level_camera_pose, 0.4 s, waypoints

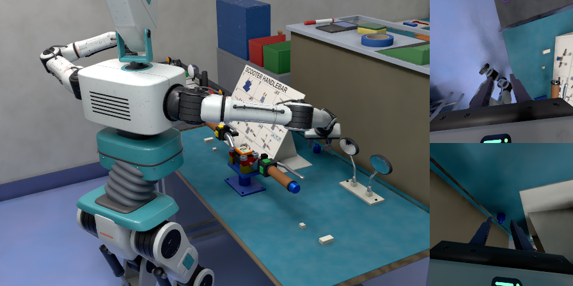R 372 872 1862, 6 71 70, -100 0 8, 52. L -346 682 1990, 11 98 -15, 95 -6 29, 49. Base. Camera 930, -2 41 91, 100 5 0
R593718716506571570400500508052 L413670748511598485595494529049 B500500500

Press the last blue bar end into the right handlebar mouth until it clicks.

R594728726506571570400500508052 L413671748
